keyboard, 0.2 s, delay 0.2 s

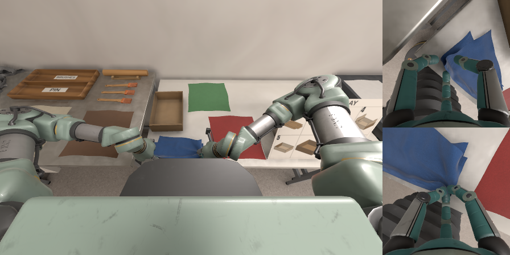R 55 593 222, -33 92 21, 91 37 -18, 0, tips 0 -6 148, 9 4 149, -6 3 148. L -190 587 225, 3 99 17, 15 -17 97, 35, tips 0 26 146, 22 -13 146, -22 -12 146. Base. Head 0 57. Camera 1422, 0 84 54, 100 0 0

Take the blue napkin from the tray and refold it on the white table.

R> z13 L> d10 r10 w5 k1 q3 l1
